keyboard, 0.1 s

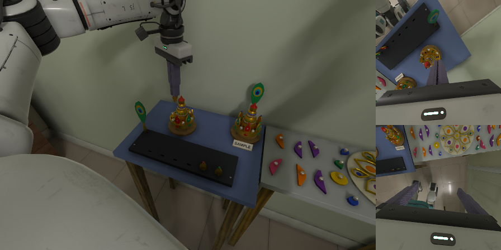R 345 75 70, 0 100 0, 78 0 -62, 128. L -45 314 509, 0 100 0, -62 0 78, 2. Base. Head 38 43. Camera 437, 0 68 73, 100 0 0

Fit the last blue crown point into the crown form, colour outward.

L> f12 x2
